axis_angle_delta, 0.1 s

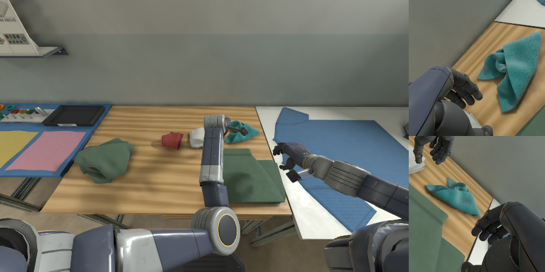R 424 -302 262, 25 4 -97, 95 16 26, 41, tips 15 19 124, 21 74 125, 4 75 125, -12 75 121, -27 76 110. L 595 -98 228, 13 -5 -99, -94 32 -14, 40, tips 15 -19 124, 21 -74 126, 4 -74 125, -13 -75 122, -27 -77 109. Base. Head 0 49. Camera 111 -3 766, 66 0 -75, 0 -100 0

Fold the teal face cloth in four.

right position: 0.0 0.0 0.0; thumb: 0.0 -0.1 0.0; index: 0.0 0.0 0.0; middle: 0.0 0.0 0.0; little: -0.1 0.0 0.0
left position: 1.5 -2.1 -2.2; rotation: 0.03 -0.21 0.98 2.0; thumb: 0.0 0.0 0.0; index: 0.0 0.0 0.0; middle: 0.0 0.0 0.0; little: 0.0 0.0 0.0
base: 0.0 0.0 0.0
head: -0.1 0.0
